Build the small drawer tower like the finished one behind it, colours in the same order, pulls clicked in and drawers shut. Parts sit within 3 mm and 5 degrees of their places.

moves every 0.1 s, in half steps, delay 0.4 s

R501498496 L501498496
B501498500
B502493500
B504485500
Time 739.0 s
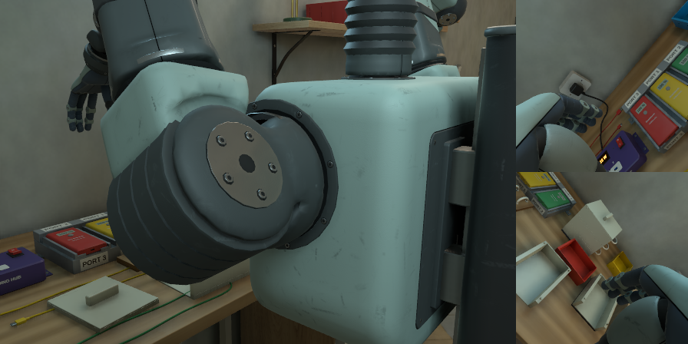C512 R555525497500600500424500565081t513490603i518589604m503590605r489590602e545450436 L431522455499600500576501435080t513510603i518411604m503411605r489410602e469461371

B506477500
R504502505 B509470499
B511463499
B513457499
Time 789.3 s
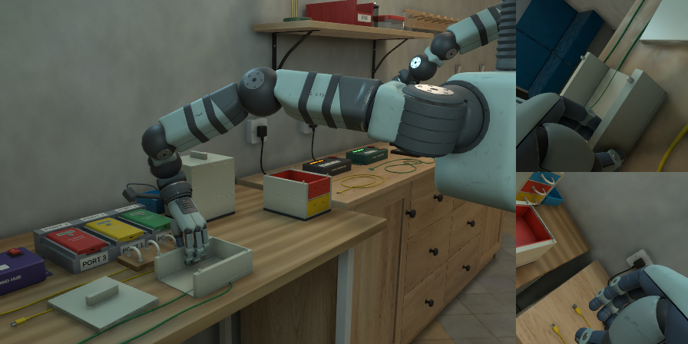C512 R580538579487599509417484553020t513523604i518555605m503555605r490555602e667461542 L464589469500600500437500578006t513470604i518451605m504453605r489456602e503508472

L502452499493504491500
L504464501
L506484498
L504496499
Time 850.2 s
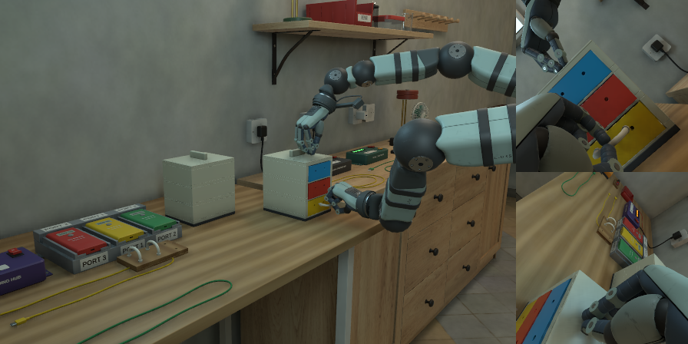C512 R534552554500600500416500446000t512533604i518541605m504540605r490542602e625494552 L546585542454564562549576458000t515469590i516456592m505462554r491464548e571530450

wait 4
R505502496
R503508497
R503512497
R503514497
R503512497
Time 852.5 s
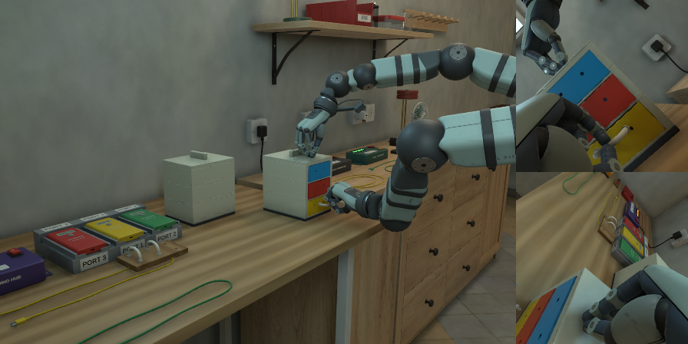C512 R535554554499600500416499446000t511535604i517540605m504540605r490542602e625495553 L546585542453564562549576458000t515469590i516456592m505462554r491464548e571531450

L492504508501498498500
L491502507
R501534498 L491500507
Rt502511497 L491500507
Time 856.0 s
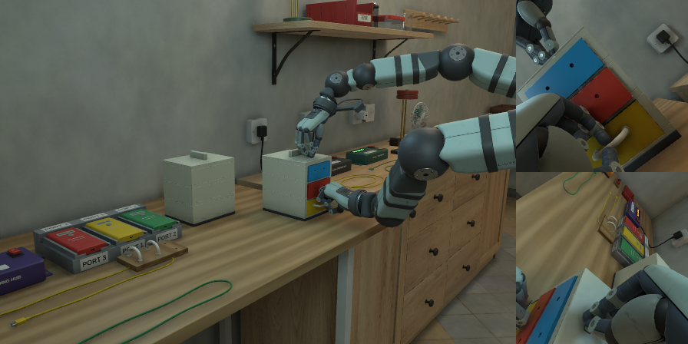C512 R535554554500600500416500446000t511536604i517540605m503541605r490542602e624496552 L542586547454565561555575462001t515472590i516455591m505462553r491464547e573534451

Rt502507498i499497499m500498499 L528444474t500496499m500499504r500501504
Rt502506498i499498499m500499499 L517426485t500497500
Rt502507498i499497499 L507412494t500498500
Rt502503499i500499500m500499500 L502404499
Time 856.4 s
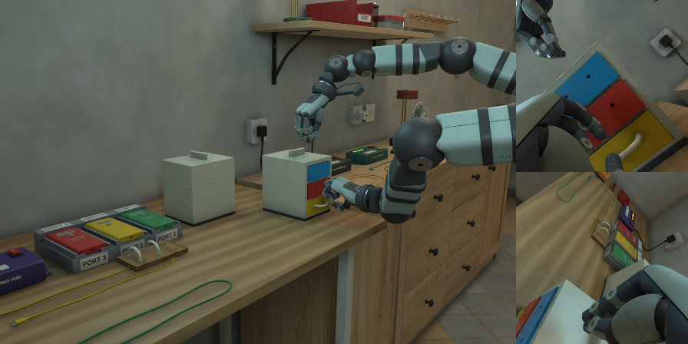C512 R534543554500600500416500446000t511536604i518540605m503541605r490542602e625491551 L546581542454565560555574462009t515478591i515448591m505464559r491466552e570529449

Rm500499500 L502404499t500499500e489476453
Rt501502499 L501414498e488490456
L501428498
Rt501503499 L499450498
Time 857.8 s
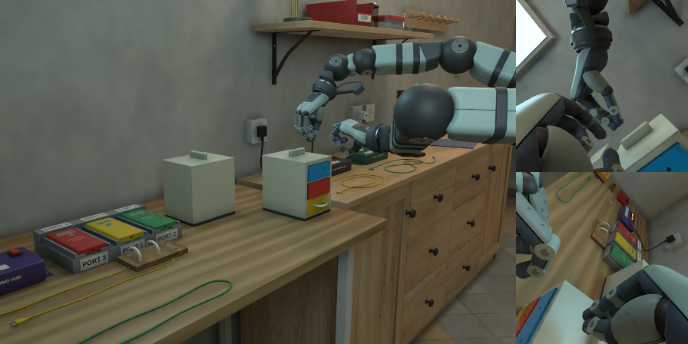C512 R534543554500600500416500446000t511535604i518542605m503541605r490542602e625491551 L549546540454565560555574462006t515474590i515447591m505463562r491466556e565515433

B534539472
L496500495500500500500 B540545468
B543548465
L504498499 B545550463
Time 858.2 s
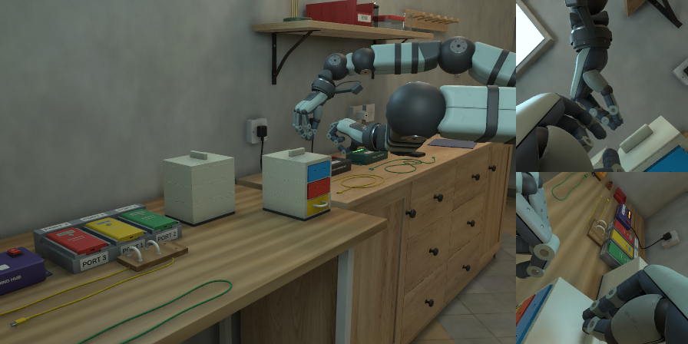C512 R532542556499600500415499448000t511535604i518542605m503541605r490542602e622491550 L547545541455565561553575460006t515474590i515447591m505463562r491466556e559515433

B545550463
B544548465
B540543468
B535538472
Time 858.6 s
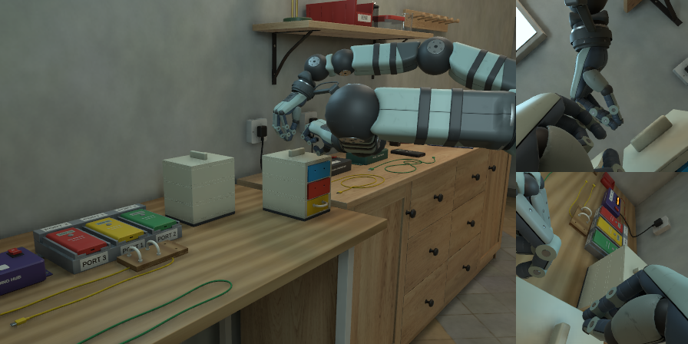C512 R518543559500600500410500456000t511535604i518542605m503541605r490542602e608492546 L531546543461565565550574456006t515474590i515447591m505463562r491466556e535515435

B528531477
B520523483
B511514490
hold
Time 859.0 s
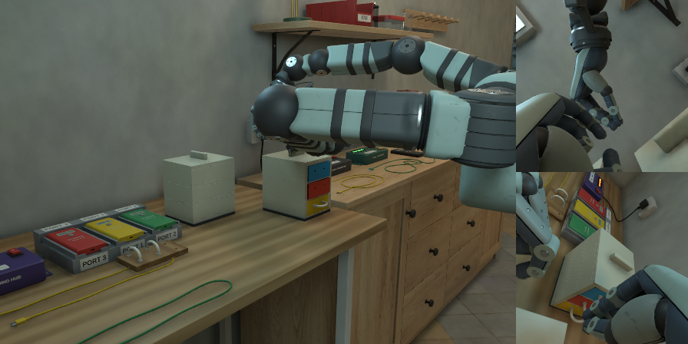C512 R503543565500600500406500465000t511535604i518542605m503541605r490542602e592491543 L514546548468565569545574451006t515474590i515447591m505463562r491466556e508515440

Ri500499499
hold
hold
hold
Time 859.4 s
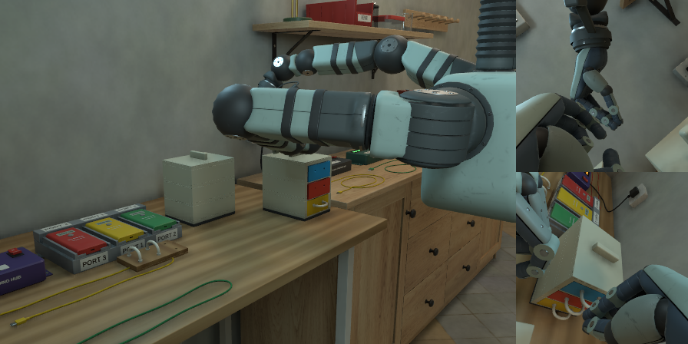C512 R496543570500600500405500470000t511535604i518542605m503541605r490542602e584490543 L506546552472565570543574448006t515474590i515447591m505463562r491466556e494514444

hold
Rt501503499
Ri501501500
hold
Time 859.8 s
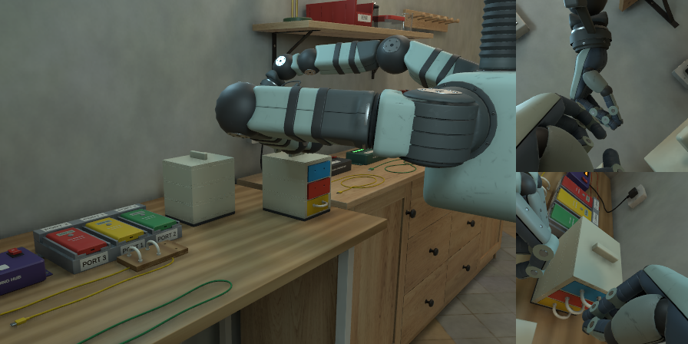C512 R497543570499600500405500470000t511534604i518541605m503541605r490542602e584491542 L508546552471565570542574448006t515474590i515447591m505463562r491466556e494514444

Rt501503498
Rt500502499
L496500493496504499500
Rt501503499i500501500 L487502483491508498500
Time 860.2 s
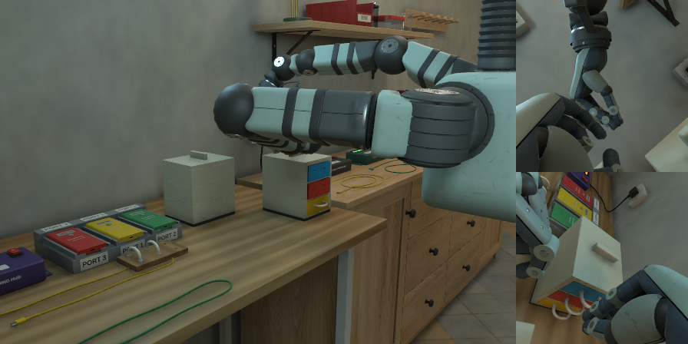C512 R496543569500600500405500470000t511534604i518540605m503541605r490542602e584491542 L507546552472565570543574448006t515474590i515447591m505463562r491466556e494515444

L470502465480518495500
L450506447467530493500
L436510433458536489500
L433512429453540488500
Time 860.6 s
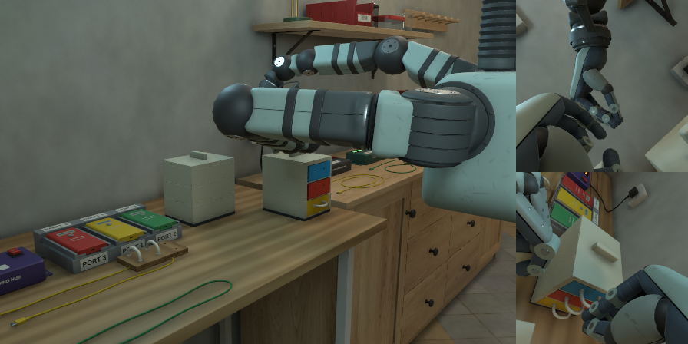C512 R497543570500600500405500470000t511534604i519540605m503541605r490542602e584491542 L506546551473567569542573446006t515474590i515447591m505463562r491466556e494515443

L433514429450540491500
L435518431448542494500e501468475
L438524432449542497500e504474501
L438528432452542501500e508468523
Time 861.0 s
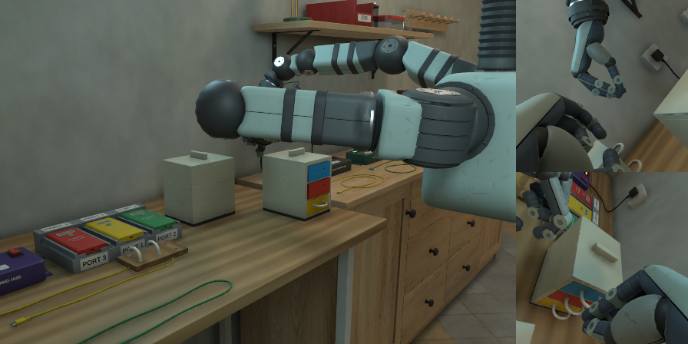C512 R496543569500600500405500470000t511534604i518540605m503541605r490542602e584491542 L496548540490583556532555423006t515474590i515447591m505463562r491466556e489512428

L440532434452540505500e515460546
L440532434452540507500e521462567
L441534435451542509500
Rt500503499 L441536435452542513500
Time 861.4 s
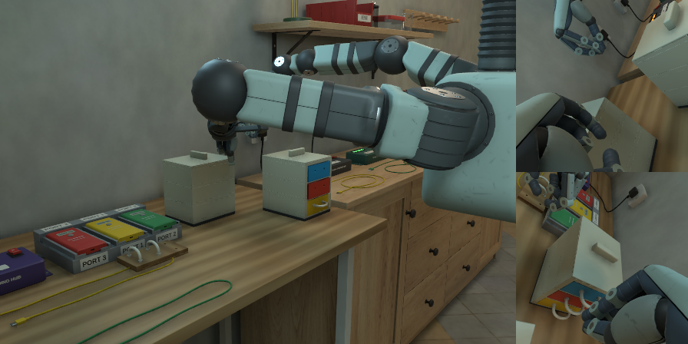C512 R496543569500600500405500470000t511534604i518540605m503541605r490542602e584491542 L482554524505597523507523403006t515474590i515447591m505463562r491466556e489505420

L443536435455540519500
L442536433456540522500
L442538431459540524500
L443538431459540526500
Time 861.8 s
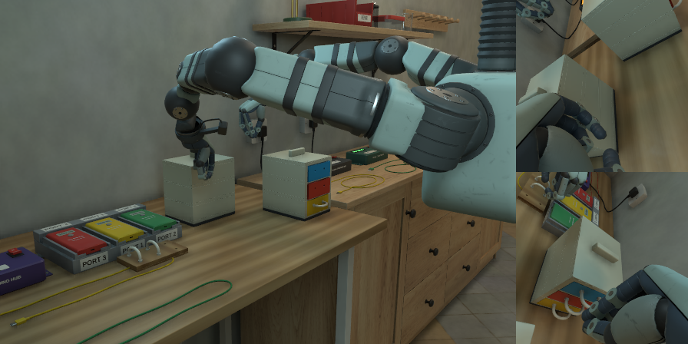C512 R496543569500600500405500470000t511534604i518540605m503541605r490542602e584491542 L468561509501599488478488403006t515474590i515447591m505463562r491466556e493497431

L446542432462540527500
L451546437463536525500
L466548453474526518500
L485548475486514510500
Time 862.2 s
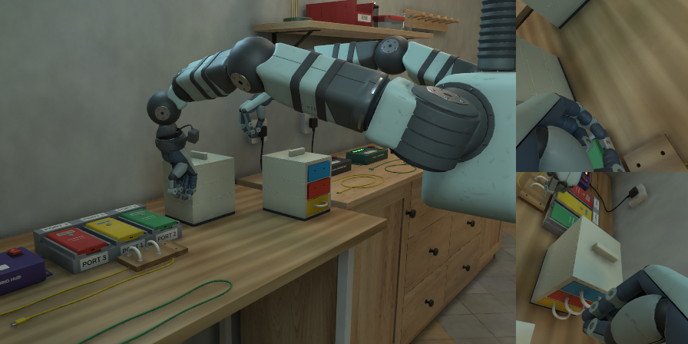C512 R496543570500600500405500470000t511534604i518540605m503541605r490542602e584491542 L455568495479590461457456421006t515474590i515447591m505463562r491466556e500496448

L497534490
hold
hold
hold
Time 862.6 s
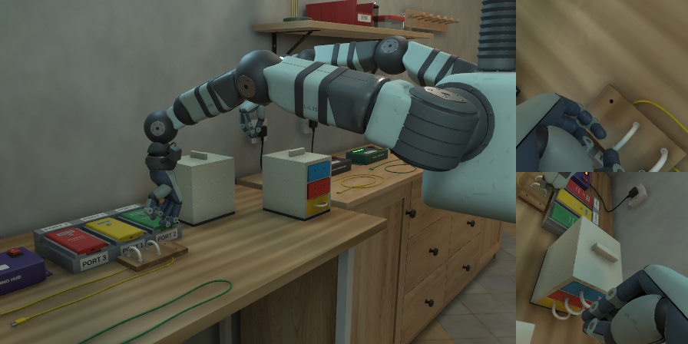C512 R496543570500600500405500470000t511534604i518540605m503541605r490542602e584491542 L445577484457575450450434444006t515474590i515447591m505463562r491466556e503501455

hold
hold
hold
Rt501503499 L505498496
hold
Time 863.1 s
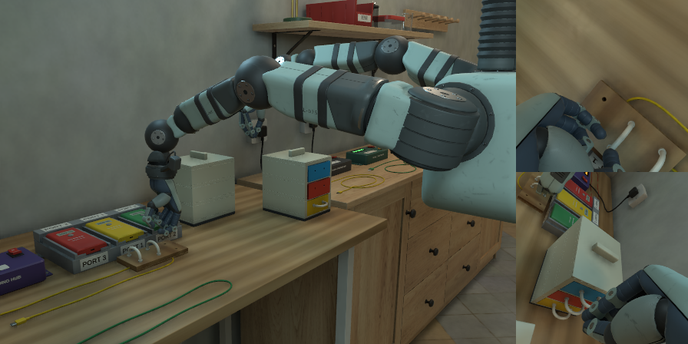C512 R496543570500600500405500470000t511534604i518540605m503541605r490542602e584491542 L444580484455574450451433445006t515474590i515447591m505463562r491466556e502503456

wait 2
L503504497
L503512497
L503520495
L500524494502500501500
L498520492
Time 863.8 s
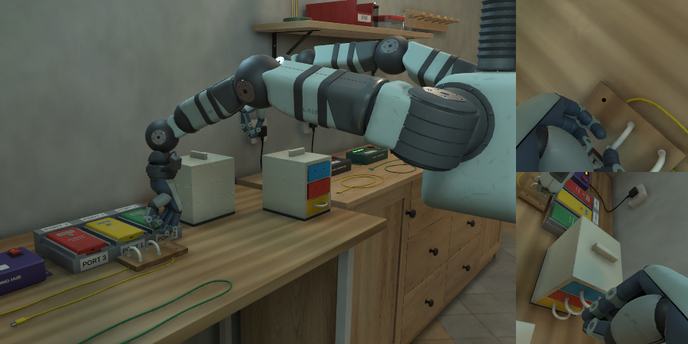C512 R496543569500600500405500470000t511534604i518541605m503541605r490542602e584491542 L445580483455574450451433445006t515474590i515447591m505463562r491466556e502503456

L497514490
L498508492
L500504494
hold
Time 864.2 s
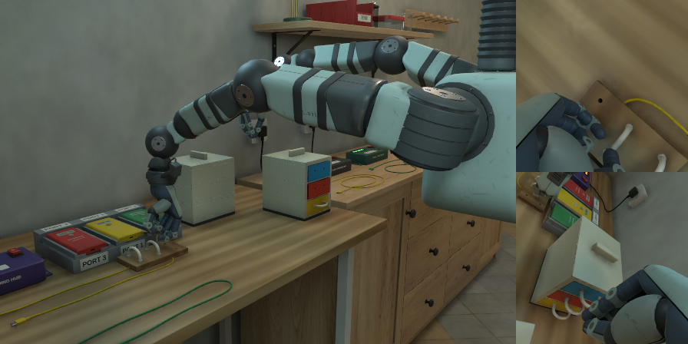C512 R496543570500600500405500470000t511534604i518541605m503541605r490542602e584491542 L444584483455574450451433444006t515474590i515447591m505463562r491466556e502505455

hold
hold
Lt500498500i500503500
Rt501503499 Lt500496500i500505500
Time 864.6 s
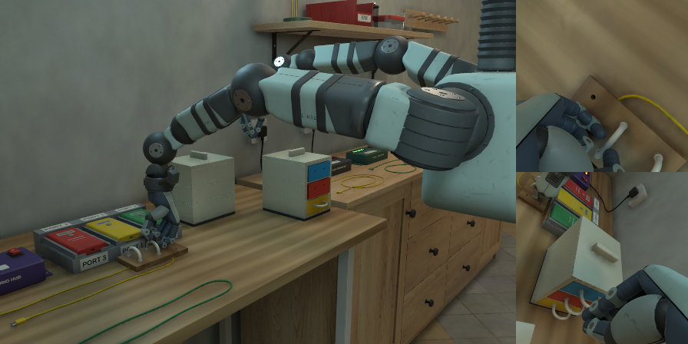C512 R496543569500600500405500470000t511534604i519541605m503541605r490542602e584491542 L443587482455574451451433444006t515474590i515447591m505463562r491466556e501507454

hold
Lt500497500i501505500
Lt500497500i501505500
Lt500497500i501505500
Lt500497500i500504500
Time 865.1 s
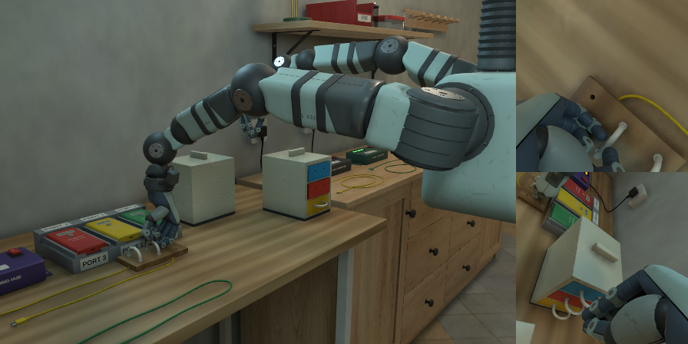C512 R496543569500600500405500470000t511534604i519541605m503541605r490542602e584491542 L443587482455574451451433444002t515472590i515450592m505463562r491466556e501506454

Rt501503499 Lt500499499i500501499
Ri500499499 Lt500497497i500503497m500500498r500500498
Lm500500497
Lt501495498i501505498r500500497
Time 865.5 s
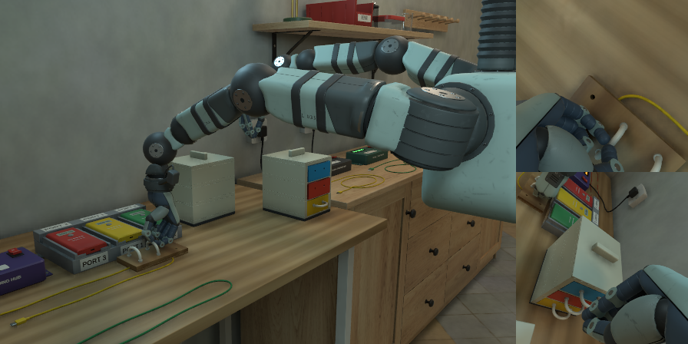C512 R496543569500600500405500470000t512534604i519541605m503541605r490542602e584491542 L443587482455574451451433444000t515469591i516455592m505463562r491466556e501506454

L503494497m500500497e502514506
Ri500501500 L503486497i501504498r500500498
L503476497m500500497r500500498
L503456497
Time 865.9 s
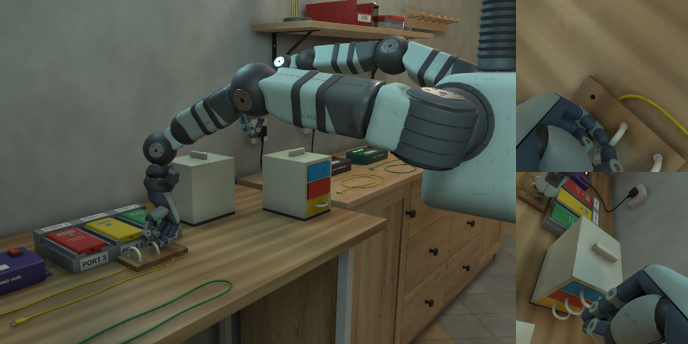C512 R496543570500600500405500470000t511534604i519540605m503541605r490542602e584491542 L443587482455574451451433444000t515470590i516455591m505463560r491466554e501506454

L503436497m500500497r500500498
L504432499
L504446499
Rt500503499 L504468499r500499499
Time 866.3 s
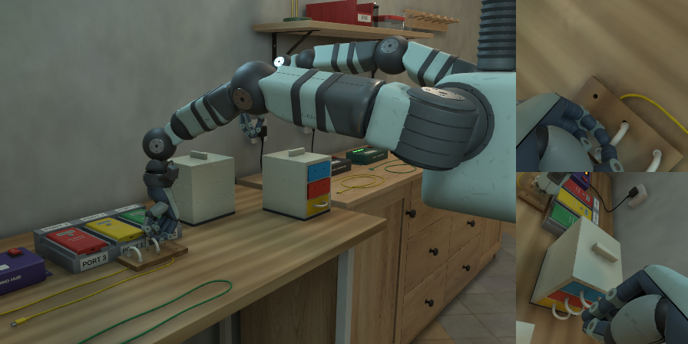C512 R496543570500600500405500470000t511534604i518540605m503541605r490542602e584491542 L443584482455574451451433444000t515469591i516455592m506463557r491466551e501506454

L503486497
hold
hold
Ri500502500 Lm500499500r500499499
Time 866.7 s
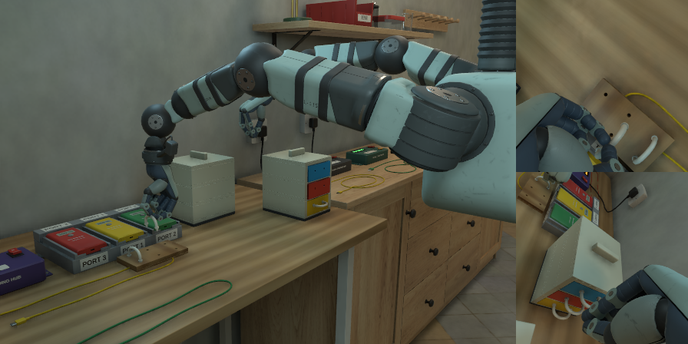C512 R497543569500600500405500470000t511534604i518540605m503541605r490542602e584491542 L443572482455574451451433444000t515469591i516455592m506463554r491466550e502498454

B496499500
B486495500
L505498496500500500500 B472489501
B459484501
B449480501
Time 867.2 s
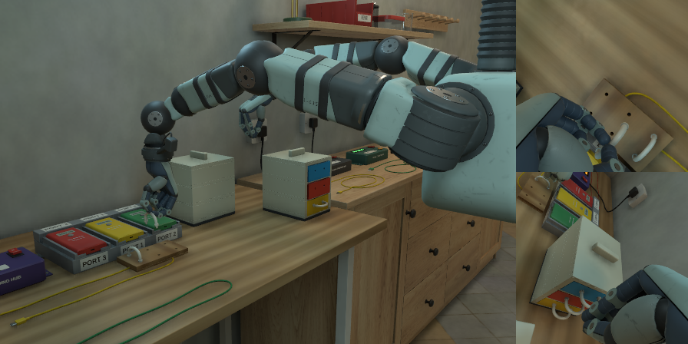C512 R496543569500600500405500470000t511534604i518540605m503541605r490542602e584491542 L443571482455574451451433444000t515469591i516455592m506463554r491465549e503497454

B445479501
B447479501
B453482501
B464487501
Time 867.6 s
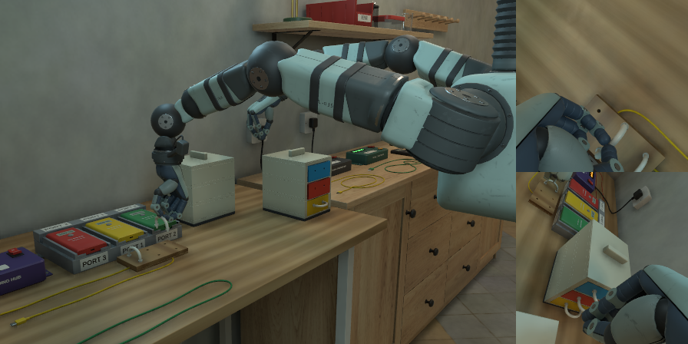C512 R505544566500600500405500470000t511534604i518540605m503541605r490542602e594490539 L452572478456575450451433444000t515469591i516455592m506462554r491464548e513497449

B479492500
hold
hold
hold
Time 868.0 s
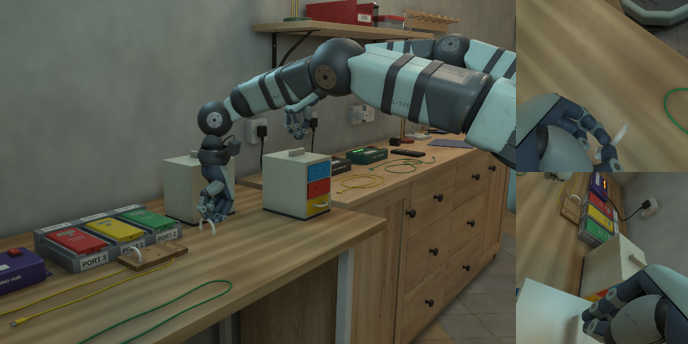C512 R529542557499600500405499470000t511534604i518540605m503541605r490542602e615491530 L476570469455574450451433444000t515469591i516455592m506462554r491464548e535498442

hold
hold
hold
hold
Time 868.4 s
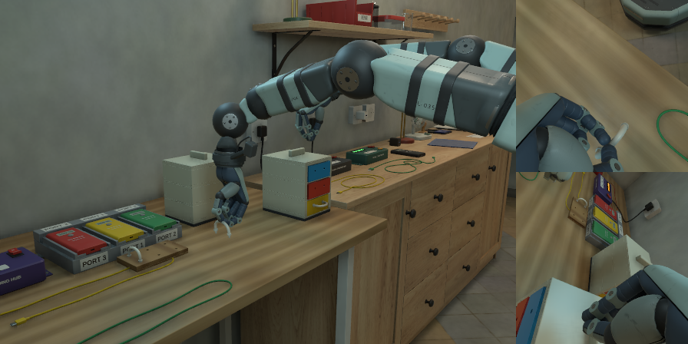C512 R534543555500600500405500470000t511534604i518540605m503541605r490542602e620492528 L481571467455574450451433444000t515469591i516455592m506462554r491464548e540499440

hold
hold
hold
R511520495 L514494506506494498500
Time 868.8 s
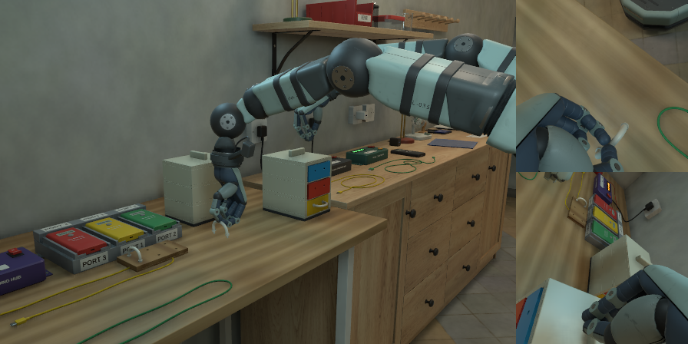C512 R533543555500600500405500470000t511534604i518540605m503541605r490542602e621491528 L481571467455575450451433444000t515469591i516455592m506462554r491464548e540497439

R517540493 L526488518513486494500
R515544496 L543484534522476488500
R508532498 L555480549531466483500
R504518499 L566476559536460482500
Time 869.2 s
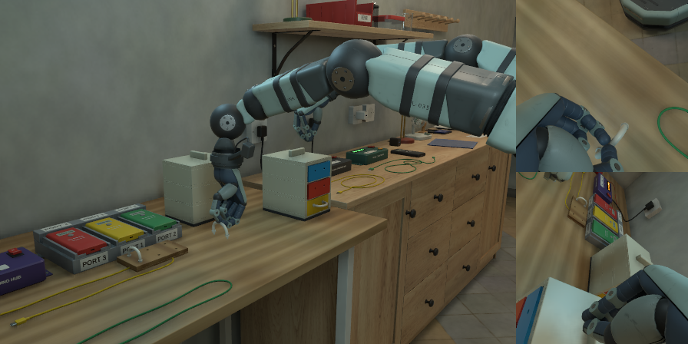C512 R533543555500600500405500470000t511534604i518540605m503541605r490542602e620491528 L480571467456574450451433444000t515469591i516455592m506462554r491464548e540498440

L569474562538456481500
L571474563541456482500
L571480563541458484500
L571484563543458490500e468528428
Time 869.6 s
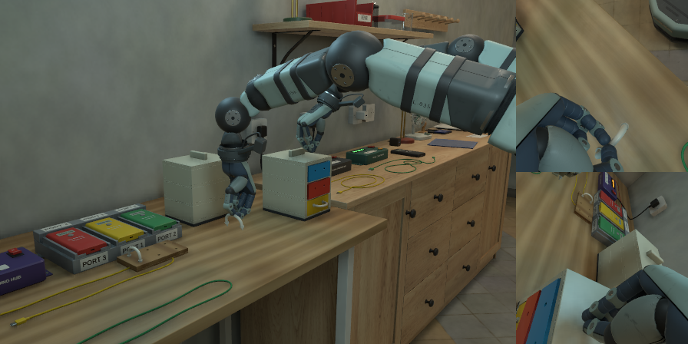C512 R535551555500600500405500470000t511534604i518540605m503541605r490542602e622491530 L488569475469584456457446428000t515469591i516455592m506462554r491464548e538494435

Rt501503499 L574488565544456494500e472536435
L574492565545456498500e477540448
L574496565546456500500
L576498564544456502500
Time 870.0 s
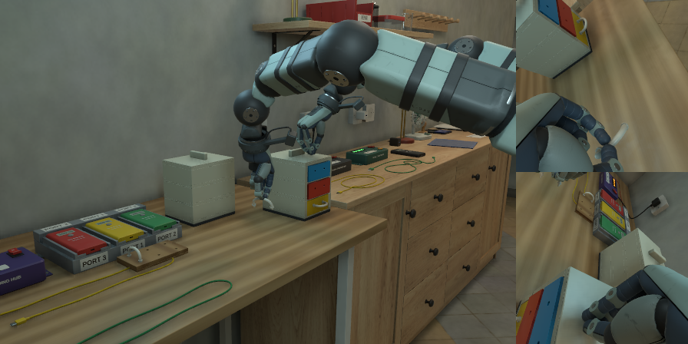C512 R535552555500600500405500470000t511534604i518541605m503541605r490542602e622492530 L503565489491597476478474406000t515469591i516455592m506462554r491464548e533492420

L576502566545456506500
L576506566544458511500
L576512566544458515500e508540573
L576516566540456518500e520546602
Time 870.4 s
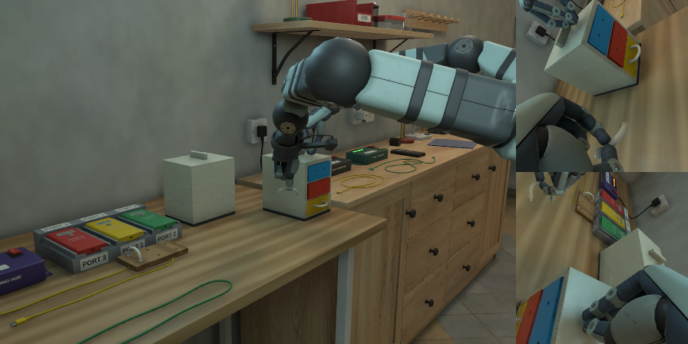C512 R535552554500600500405500470000t511534603i518541605m503541605r490542602e622492530 L518563503496600506508506400000t515469591i516455592m506462554r491464548e528500409

L576518566539456520500e535562619
L574518567537458523500
L565520561535460521500
Rt501503499 L544518552528468517500
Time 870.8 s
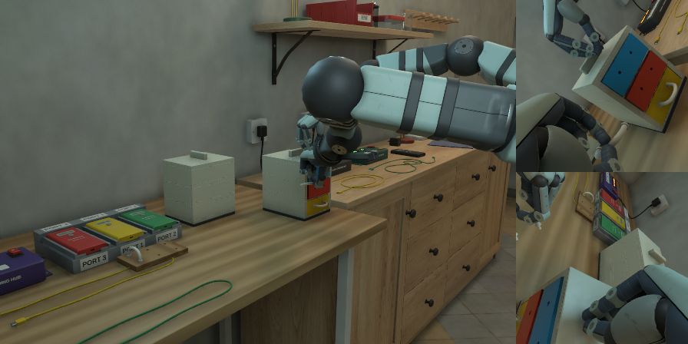C512 R535552555500600500405500470000t511534603i518541605m503541605r490542602e622492530 L533565518484593534535537414000t515469591i516455592m506462554r491464548e528506417

Ri500500499 L518518543518478512500
L495516533510490508500
L483514521
L481508514
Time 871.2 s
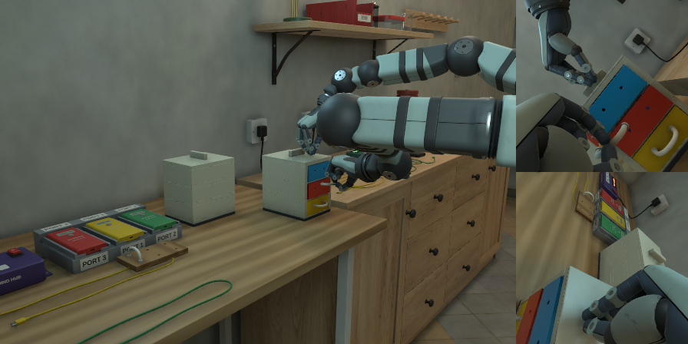C512 R535552555500600500405500470000t511534603i518541605m503541605r490542602e622492530 L547569532460578548550563440000t515469591i516455592m506462554r491464548e538520441

L488506508
hold
L499500498
hold
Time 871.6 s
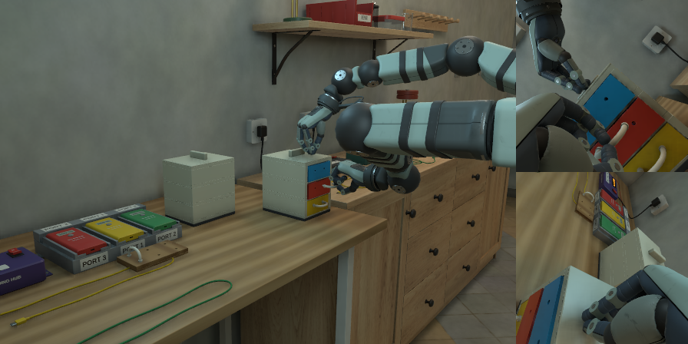C512 R535552555500600500405500470000t511534603i518540605m503541605r490542602e622492530 L548572540450571550551570451000t515469591i516455592m506462554r491464548e546523451

hold
hold
hold
L499498498
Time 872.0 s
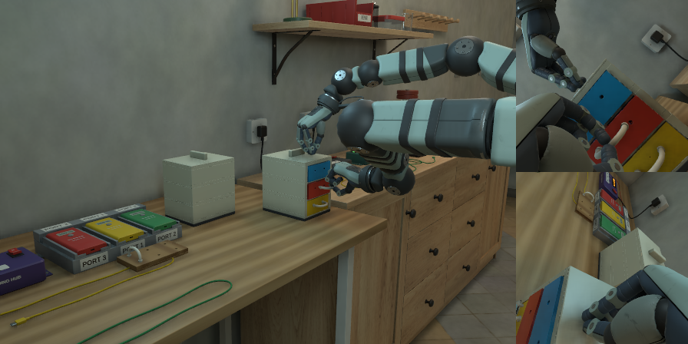C512 R535552555500600500405500470000t511534603i518540605m503541605r490542602e622492530 L546573542451571550551570451000t515469591i516455592m506462554r491464548e546522452

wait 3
R503502495t500503499
R503506495i501501500
R501510498
R501514498
R501514498
R503516497i500502500
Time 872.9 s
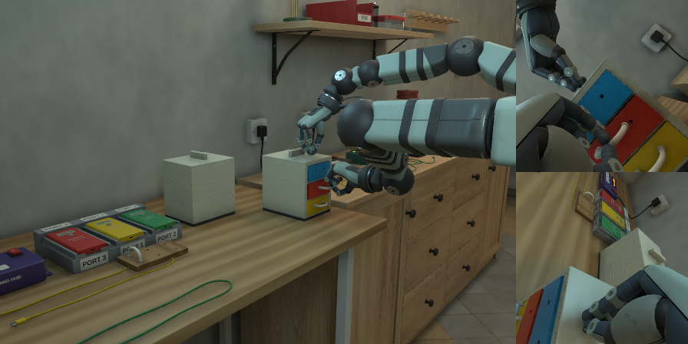C512 R535552555500600500405500470000t511534603i518540605m503541605r490542602e622492530 L546573542451571550551570451000t515469591i516455592m506462554r491464548e546522452

R503518497t501507498i499499500m500499500
Rt502511496i499497498m500498499
Ri499496498
Rt502510497
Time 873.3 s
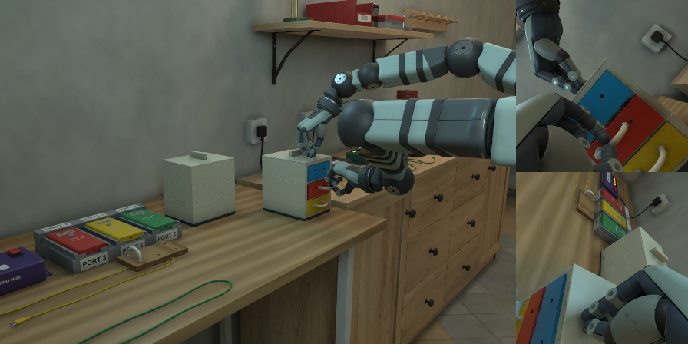C512 R535554555499600500405499470000t511534603i519540605m503540605r490542602e622493531 L546573541451571550551570451000t515469591i516455592m506462554r491464548e546522452

hold
R504520499 L500500500500498500500
R504524499 L498500501
R503526497t503510497i498495498 L497502503499498498500
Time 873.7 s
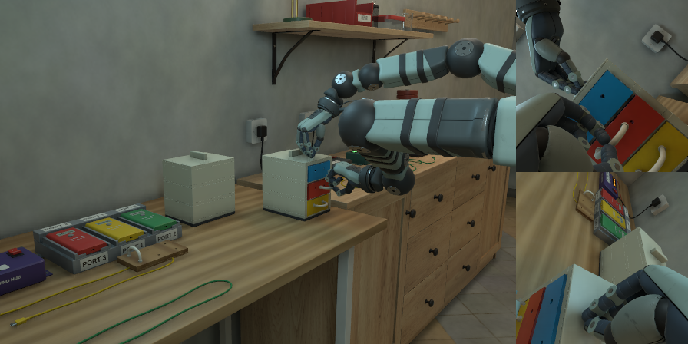C512 R535554555499600501405499470000t511536603i518540604m503540604r490542602e622493531 L546573541451571550551570451000t515469591i516455592m506462554r491464548e546522452

R504530499 L496504507501496498500
Ri499495498 L496506509503494495500
R504532499 L496506509
R502534499 L494506508501496496500
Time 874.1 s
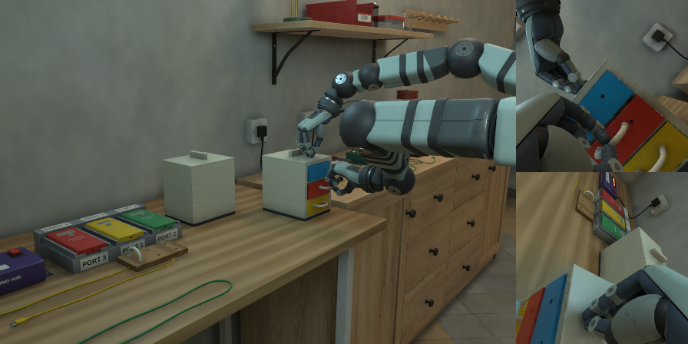C512 R535554555498600501405499470000t511537603i518540605m503540604r490542602e622494531 L546573541450571550552570451000t515469591i516455592m506462554r491464548e547523452

L494506508501496498500
L494504508501496498500
L494502508
L492500508
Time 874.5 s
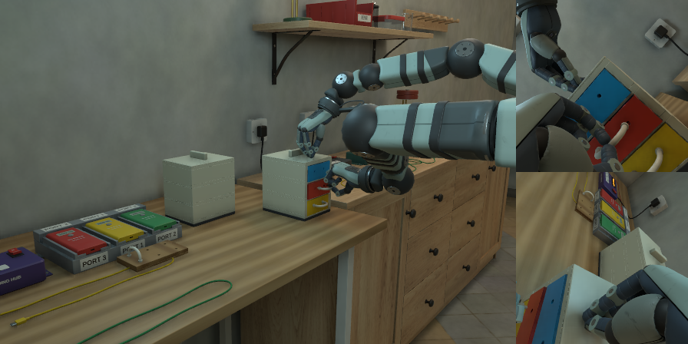C512 R535554555498600501405498470000t511537603i518541605m503541605r490542602e622494531 L545574543450572549555570454000t515469591i516455592m506462554r491464548e548524453

L492502508
L491502507
L491500507
L491500507
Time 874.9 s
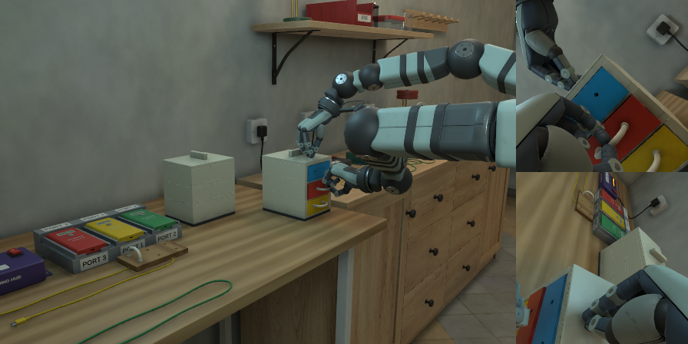C512 R535554555498600501405498470000t511537603i518541605m503541605r490542602e621494531 L545575544450572549557569456000t515469591i516455592m506462554r491464548e549526453

L493500506
L495500504
L495502504
hold
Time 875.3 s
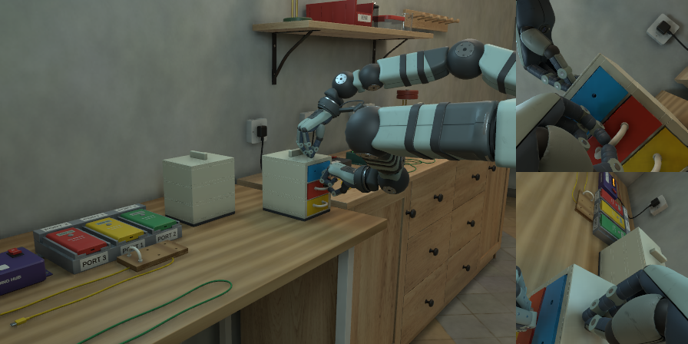C512 R535554555498600501405498470000t511537603i518541605m503541605r490542602e621494531 L543574546450572549557569456000t515469591i516455592m506462554r491464548e549525454

L498502501
hold
hold
hold
